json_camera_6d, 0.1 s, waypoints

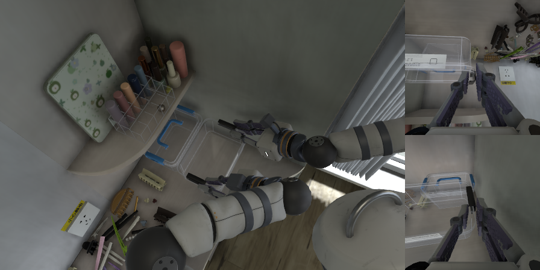R 99 -12 792, -65 -21 73, 60 -73 32, 15. L 19 126 724, -65 5 76, -41 82 -40, 13. Camera 1623, -8 -46 -88
{"right": {"position": [0.099, -0.012, 0.792], "rotation": [-0.470, -0.651, -0.596, 0.601, -0.731, 0.323], "gripper": 0.015}, "left": {"position": [0.019, 0.126, 0.724], "rotation": [0.645, 0.567, 0.513, -0.406, 0.822, -0.398], "gripper": 0.013}}

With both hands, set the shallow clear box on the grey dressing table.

{"right": {"position": [0.119, 0.025, 0.850], "rotation": [-0.441, -0.693, -0.571, 0.631, -0.691, 0.353], "gripper": 0.009}, "left": {"position": [0.038, 0.161, 0.782], "rotation": [0.638, 0.584, 0.502, -0.416, 0.810, -0.413], "gripper": 0.009}}
